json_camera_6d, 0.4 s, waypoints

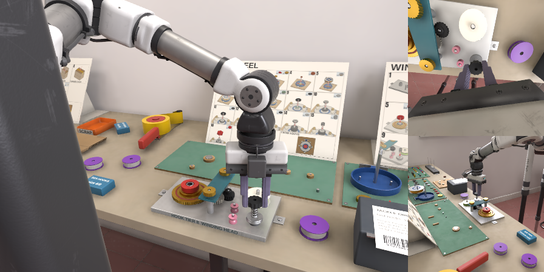R 103 129 589, 5 92 38, 99 -1 -12, 28. Base. Camera 411, -5 -92 -38
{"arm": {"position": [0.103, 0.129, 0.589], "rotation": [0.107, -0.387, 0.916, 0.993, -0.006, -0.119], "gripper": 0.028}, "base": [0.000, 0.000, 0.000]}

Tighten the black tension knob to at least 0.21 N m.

{"arm": {"position": [0.103, 0.130, 0.590], "rotation": [0.872, -0.230, 0.432, 0.486, 0.310, -0.817], "gripper": 0.000}, "base": [-0.001, 0.000, 0.000]}
